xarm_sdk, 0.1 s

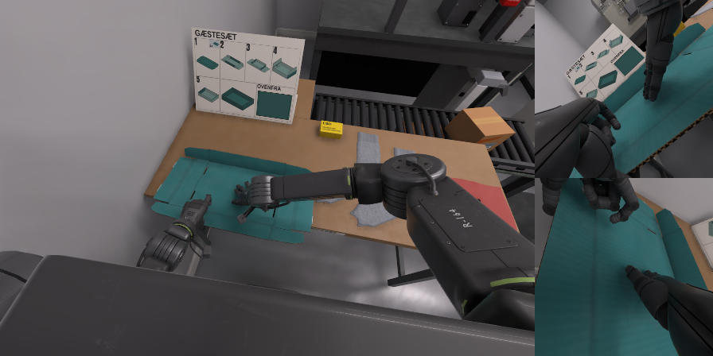R 382 96 814, -17 -18 -97, 66 71 -25, 34, tips 46 87 63, 14 127 71, -1 139 70, -25 110 74, -33 102 73. L 346 227 839, 33 -2 -94, -94 4 -33, 29, tips 13 -11 91, 13 -68 91, 5 -37 63, -9 -33 56, -18 -33 50. Base. Head 8 59. Camera 116 11 1474, 51 7 -86, 14 -99 0
right.set_servo_cartesian([382.1, 96.1, 814.4, -165.5, 0.1, 136.8])
right.set_gripper_position(354)
right.move_thumb(46.4, 86.9, 62.9)
right.move_index(14.1, 127.4, 70.7)
right.move_middle(-0.7, 138.6, 70.4)
right.move_ring(-24.6, 110.2, 74.4)
right.move_little(-33.0, 102.3, 73.1)
left.set_servo_cartesian([345.8, 227.4, 839.3, -160.7, -0.1, -92.5])
left.set_gripper_position(306)
left.move_thumb(12.8, -10.7, 90.6)
left.move_index(13.0, -67.9, 91.4)
left.move_middle(5.3, -36.8, 62.6)
left.move_ring(-8.5, -33.4, 55.8)
left.move_little(-17.6, -32.9, 50.2)
base.move(0.0, 0.0, 0.0)
head.move(8.3, 58.8)

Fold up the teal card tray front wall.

right.set_servo_cartesian([375.6, 93.3, 806.4, -161.9, -0.2, 138.2])
right.set_gripper_position(195)
right.move_thumb(46.5, 86.8, 62.9)
right.move_index(21.3, 123.6, 76.9)
right.move_middle(3.9, 128.6, 85.7)
right.move_ring(-24.8, 110.2, 74.3)
right.move_little(-33.1, 103.3, 72.5)
left.set_servo_cartesian([347.6, 227.7, 837.4, -165.9, 0.2, -91.9])
left.set_gripper_position(142)
left.move_thumb(13.8, -14.2, 88.3)
left.move_index(13.0, -68.0, 91.4)
left.move_middle(5.1, -36.5, 63.0)
left.move_ring(-8.6, -33.4, 55.5)
left.move_little(-18.0, -32.9, 50.8)
base.move(0.1, 0.0, 0.0)
